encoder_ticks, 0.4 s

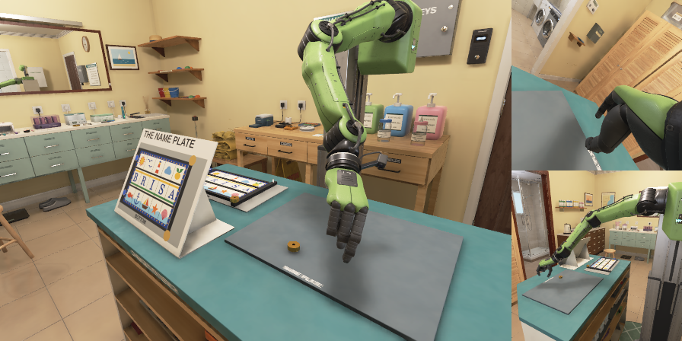R joints -44 73 64 -22 109, 236 -768 85, 1 -27 -96, 53 -82 24, 26, tips 15 18 124, 15 75 125, 7 43 74, -10 40 66. Torso joints 873. Base. Camera 392 -1165 367, -63 71 -32, 75 66 -3
1543,2880,2782,1793,3292,26,15,18,124,15,75,125,7,43,74,-10,40,66,873,0,0,2048

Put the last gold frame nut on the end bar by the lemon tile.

1480,2876,2624,2141,3104,26,15,18,124,15,75,125,7,43,74,-10,40,66,872,0,0,2048
